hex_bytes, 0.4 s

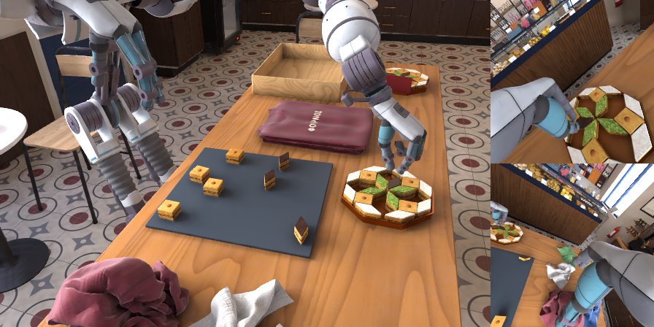R -210 246 630, 0 100 0, 79 0 -61, 119, tips 21 -14 152, 30 130 154, 6 130 155. L 353 574 856, 1 100 0, -84 1 55, 0, tips 22 -45 154, 25 -71 155, 9 -54 92. Base. Camera 652, -2 54 84, 100 5 0

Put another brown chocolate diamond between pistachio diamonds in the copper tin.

8008008008008008000008008008008008008008008008007BD8267FD7F6807466FFF8077C37EF8078467F28007FA7F2800800800
